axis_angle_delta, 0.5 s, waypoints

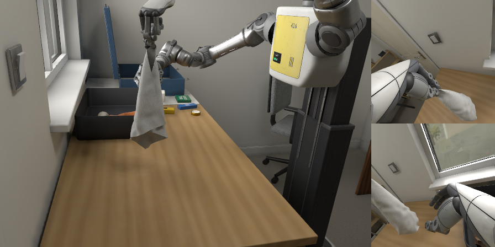R 638 -90 262, 2 83 -56, 100 -2 0, 41, tips 14 22 134, 26 79 136, 7 80 136, -11 43 72. L 670 146 442, 0 0 -100, -62 -78 0, 0, tips 17 -43 135, 27 -53 135, 7 -50 135, -11 -46 60. Base. Camera 791 1065 551, -24 -90 -36, -97 23 5

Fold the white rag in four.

right position: 0.0 0.0 0.0; rotation: -0.96 -0.13 -0.26 0.1; gripper: 4.1; thumb: 0.0 0.0 0.0; index: 0.0 0.0 0.0; middle: 0.0 0.0 0.0; ring: 0.0 0.0 0.0
left position: -0.1 0.0 -0.1; rotation: -0.50 -0.58 -0.65 12.9; thumb: 0.4 -3.1 -1.4; index: -0.6 1.4 -0.7; middle: -0.2 1.2 -0.8; ring: 0.0 0.0 0.0
base: 0.0 0.0 0.0
